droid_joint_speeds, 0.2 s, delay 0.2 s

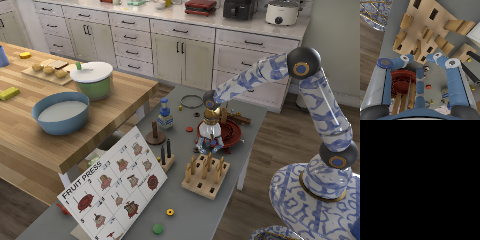R joints 0 27 4 105 -2 47 5, 509 24 933, 0 0 -100, 100 1 0, 31, tips 0 -24 146, 21 12 147, -20 12 146. Torso joints 534. Base. Camera 234 786 1703, 38 -70 -61, -88 -47 -1

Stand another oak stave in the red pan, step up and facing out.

[-0.01, 0.13, -0.01, 0.05, -0.01, -0.17, 0.01, 0.78, 0.000, 0.000, 0.000, 0.000, 0.000, 0.000, 0.000, 0.000, 0.000, 0.000, 0.000, 0.000, 0.00]
